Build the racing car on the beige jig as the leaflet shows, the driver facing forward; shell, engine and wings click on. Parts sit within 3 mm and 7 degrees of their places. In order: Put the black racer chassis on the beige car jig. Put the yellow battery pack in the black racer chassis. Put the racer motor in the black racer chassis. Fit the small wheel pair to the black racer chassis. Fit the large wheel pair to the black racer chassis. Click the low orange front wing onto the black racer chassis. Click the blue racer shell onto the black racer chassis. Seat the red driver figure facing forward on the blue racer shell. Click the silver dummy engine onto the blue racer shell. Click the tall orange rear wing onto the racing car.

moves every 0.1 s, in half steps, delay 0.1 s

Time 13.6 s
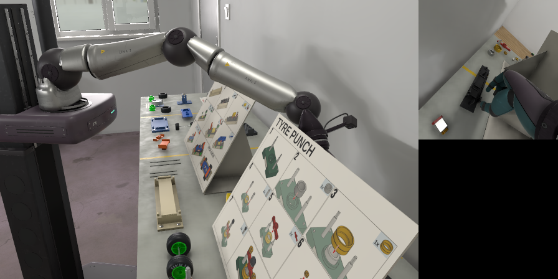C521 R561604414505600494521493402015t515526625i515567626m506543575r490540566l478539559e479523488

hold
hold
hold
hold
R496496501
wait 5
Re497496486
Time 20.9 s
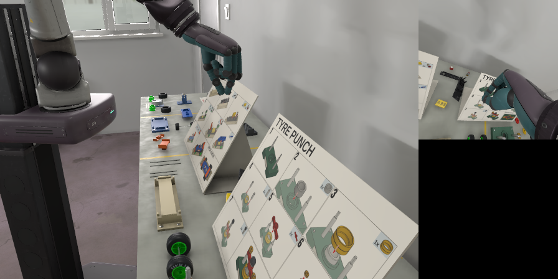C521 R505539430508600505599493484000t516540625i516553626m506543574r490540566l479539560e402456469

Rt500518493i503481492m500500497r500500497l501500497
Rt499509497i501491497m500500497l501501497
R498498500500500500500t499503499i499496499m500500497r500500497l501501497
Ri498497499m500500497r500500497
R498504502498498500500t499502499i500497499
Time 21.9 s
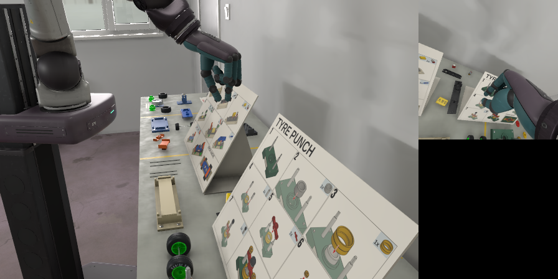C521 R505545432506600499599494491008t515530624i515562627m506543573r490540563l479540558e404457467

R500606537468470505500t500498500r500500502
R500610539468468503500l500499501
R500612539467468501500
R502616538467468499500
R505618536467468499500t500501500
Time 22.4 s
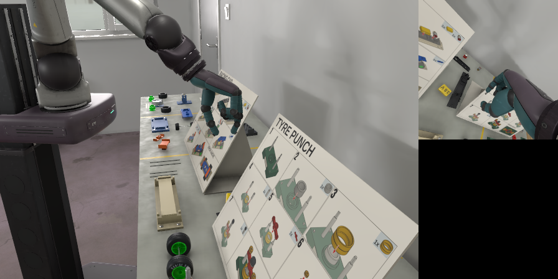C521 R505567438506598479599497514014t515526624i515567625m506544574r490540566l479539559e411462460

R510622529471468498500
R516620519475470497500
R522616510479474496500
R527606501485478495500
R528590496489482496500
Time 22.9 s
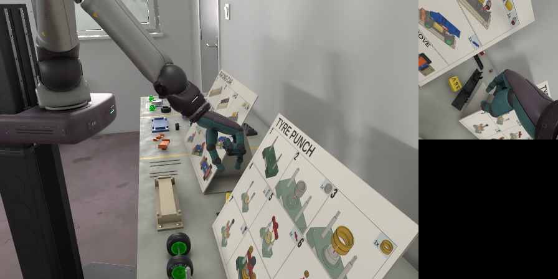C521 R509592442513592463594500534013t515527624i515567625m506544574r490540566l479539559e425474449

R523570493493486497500
R517546494495490497500
R509528496
R505512497
R502506500
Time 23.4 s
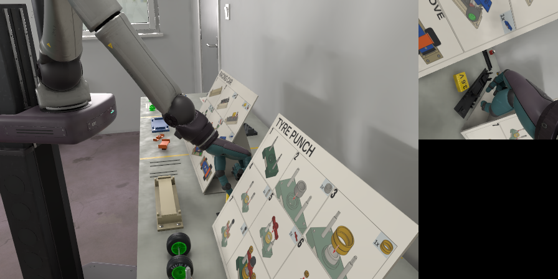C521 R513604440518590460591500542013t515527624i515567625m506544574r490540566l479539559e431483442

R500502500
hold
hold
R500510498500498500500
R500520498
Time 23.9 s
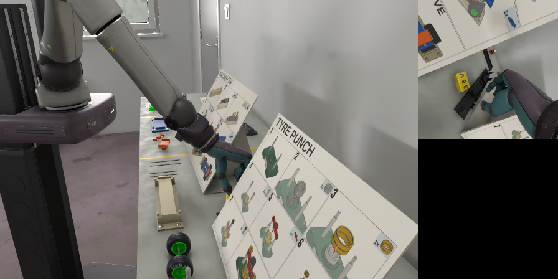C521 R514605440519590460591500542013t515527624i515567625m506544574r490540566l479539559e431484442

R500534498
R500538500t500504500i500496500
R498538500
R498532500i500496500
R498522500t500503500i500496500
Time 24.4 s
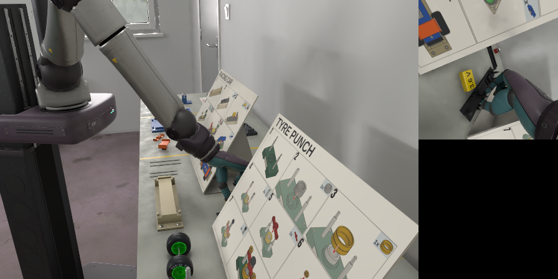C521 R514612440519590461590500543007t515531624i515563625m506543574r490540566l479539559e434489438

Rt500503500i500496500
Ri500496500
Rt500503500i501495500
Rt500503500i501495500
Rt500503500i501495500
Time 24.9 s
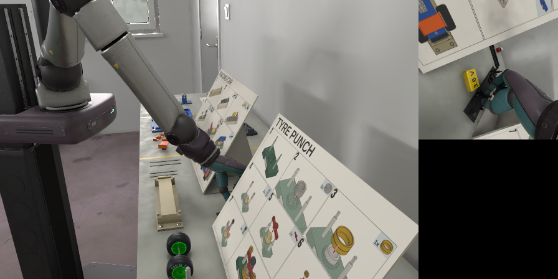C521 R514613440519590461590500543001t515535624i516557626m506543574r490540566l479539559e434491438

Rt500503500i500497500
Rt500502499i500496498
Rt501506498i501492497m500500498r500501498l500500498
Rt501508497i502491496m500500497r500500497l501500497
Ri501492497m500500497
Rm500500497r500500497l501501497
Rm500500497r500500497
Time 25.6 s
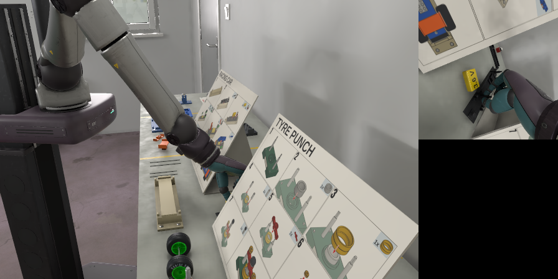C521 R514613440519590461590500543000t515536624i516555625m506544570r491540562l479540556e434491438

Rm500500497l500500498
R500498502m500500497r500500497l500500498
hold
Rm500500497r499501497l500501498
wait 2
R482498500500506500500m500501497r500501499l500501499
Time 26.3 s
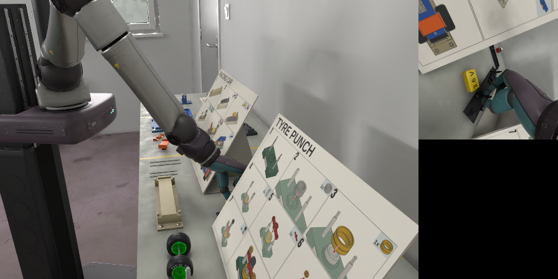C521 R514613440519590461590500543000t515536624i516555625m506544565r490540557l479541552e435491438

R465498499500512500500
R451498498500518500500e495480513
R447498499500520500500r500501499l500501499e497478515
R447500501500522500500e500478518
R452498504500522500500e506480521
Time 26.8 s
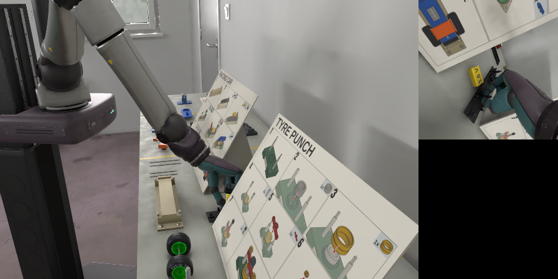C521 R506613439515590459595500532000t515536624i516555625m506545563r490542556l478542551e434487440

R457500509500524500500e511482524
R461498510498524500500e514482526
R464498512498524500500e518484527
R466498513498522500500e518486527
R470498512500520500500
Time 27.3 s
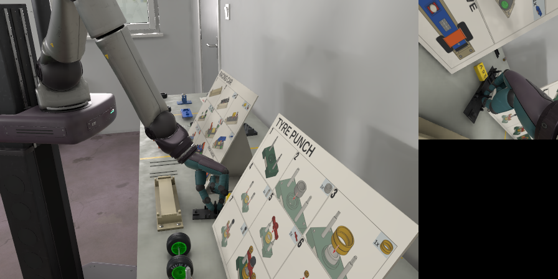C521 R498613441508590457599500516000t515536624i516555625m506545563r490542556l478542551e436484445

R476500511500518500500t500506498i501494498r500501500
R483500508t500502500i500498500
Rt500499500i500501500r500499500
Rt500497500i499503500r500499500
Rt500495500i499505500
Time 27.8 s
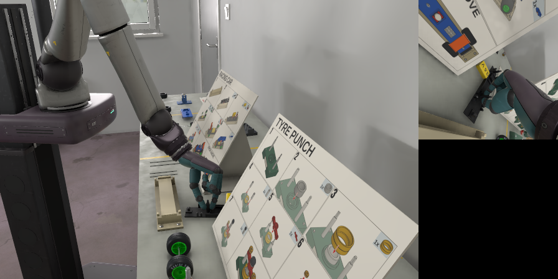C521 R495613443504590456600500509002t515534624i516556625m506545563r490542556l478542551e438483448

R498498500t500491500i499511499m500499505r500499504l500498503
Rt500495500i499509500m500499504l500499503
Rm500499508r500499507l501498506
Rm500500504l501499503
Rm500501504r500499503
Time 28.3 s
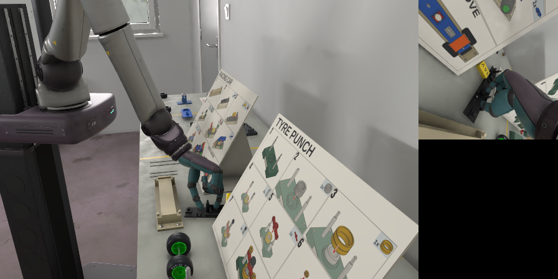C521 R495613443504590456600500509013t515527624i515567625m507543570r490540563l479540556e438482448

Rm500500502r500500502l500500502
Rm500500502r500500502
Rm500500502
Rm500500502r500500502l500500502
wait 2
R498488500m499500501l501499501
R498474500
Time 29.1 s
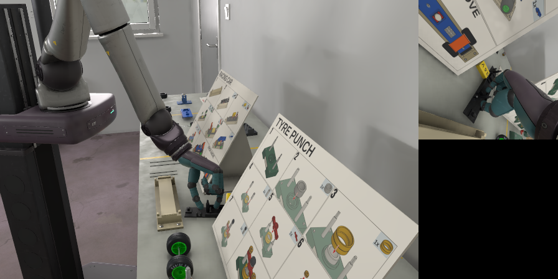C521 R495613443504590456600500509013t515527624i515567625m507543574r490540566l479540560e438482448

R498456500
R498446500
R498448500
R498458502
R498474502
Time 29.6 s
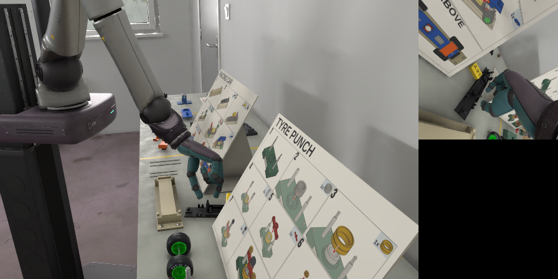C521 R495604443504590456600500509013t515527624i515567625m506543574r490540566l479539560e433474453

hold
hold
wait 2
Rt500499501i500502501m500500501
Rt500491502i500511502m500501512
Rt500477503i502524502m499513534
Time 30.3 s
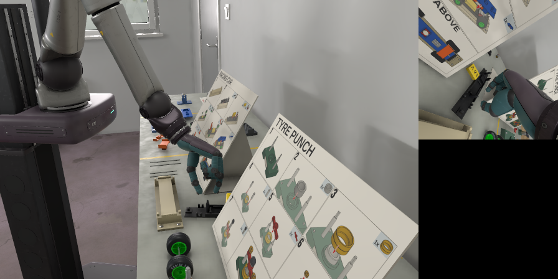C521 R495602443504590456600500509016t515525625i515570627m506543577r490540566l479539560e432473455

Rt500467499i506532499m498544547
Rt500470497i505526497m500557538
Ri507516497m501545517
Rm502526502
Rm501511499
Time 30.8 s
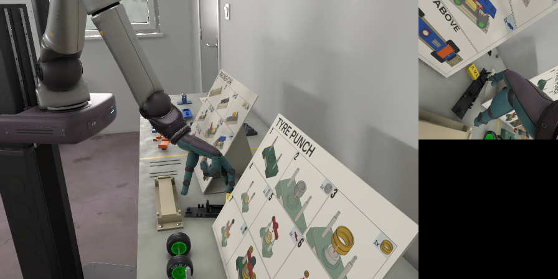C521 R495602443504590456600500509096t515489623i523604625m506601626r490540566l479539560e432473455

hold
hold
R498482498t500514501i500489500m500489500
R498466498502494502500t500516501i500488500m500488500
R500456498509478502500t500514501i500488500m500488500
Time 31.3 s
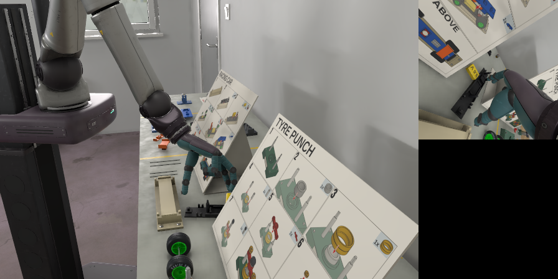C521 R495601443504590457600500509082t515499625i524595626m506598625r490540566l479539560e431471456

R500460498515458503500t500511500i500489500m500488500
R499474496520440506500t500506500i500494500m500489500
R498484492522428508500t500505500i500495500m500495500
R501490487522420510500t501500500i500499500e360614350
R503492485521418512500t500505500i500497500m500499500r500500499l500500499e381636362
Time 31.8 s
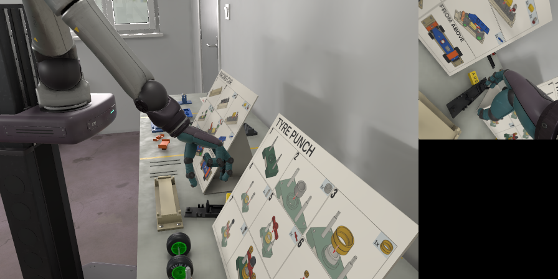C521 R495596443513595472588502547061t515509625i524585625m506586625r490540566l479539560e409478437

R503492485521416514500t500501500i500498500m500497500e424638389
R504494489520416516500t500503500i500498500
R506496491519416521500t500499500
R507498494517414523500
R508504498513416524500l500500501
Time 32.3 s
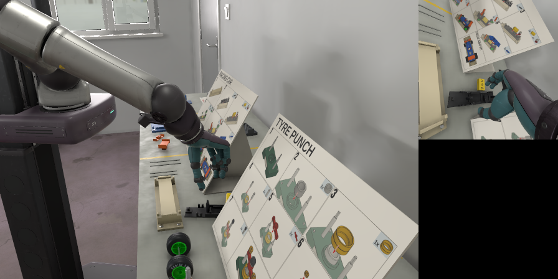C521 R497595442511599493547501588057t515511625i524583625m506583625r491540566l479539559e403502420

R508512500511422524500r500500501
R507530503506440519500
R505546503503460514500
R500546502502478508500
R498536502
